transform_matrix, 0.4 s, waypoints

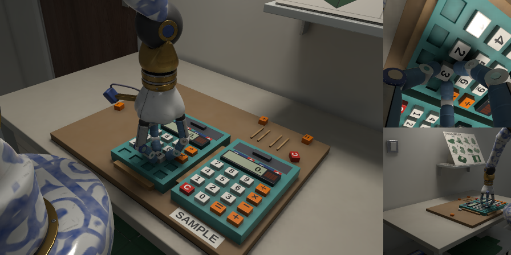R 379 29 860, 1 1 -100, 100 1 1, 20, tips 0 -18 146, 16 9 147, -16 9 146. Base. Camera 17 -328 1252, 66 51 -55, 64 -77 5
matrix: -0.006 1.000 0.006 0.379 1.000 0.006 0.009 0.029 0.009 0.006 -1.000 0.860; gripper: 0.020; thumb: 0.000 -0.018 0.146; index: 0.016 0.009 0.147; middle: -0.016 0.009 0.146
base: 0.000 0.000 0.000

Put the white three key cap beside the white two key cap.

matrix: -0.007 1.000 0.016 0.379 1.000 0.007 0.013 0.028 0.012 0.016 -1.000 0.859; gripper: 0.023; thumb: 0.000 -0.019 0.146; index: 0.017 0.010 0.147; middle: -0.017 0.010 0.146
